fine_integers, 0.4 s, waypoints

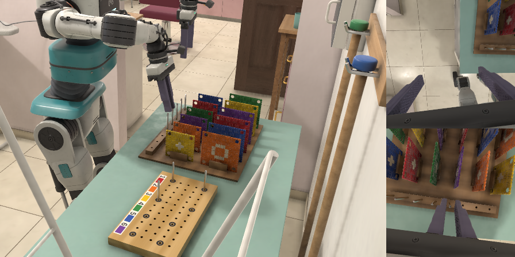R 395 -126 118, 25 -5 -97, -17 -99 0, 19. L 391 203 222, 0 0 -100, 0 -100 0, 128. Base. Camera 668 -1453 775, -12 87 -48, 98 17 6
39545,-12625,11847,30795,-2593,4029,1871,39085,20262,22165,31414,-4,-1,12800,0,0,0

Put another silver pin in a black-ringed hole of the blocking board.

39568,-12665,6175,30794,-2591,4019,1871,39088,20259,22167,31415,-2,-1,12800,-1,0,-2
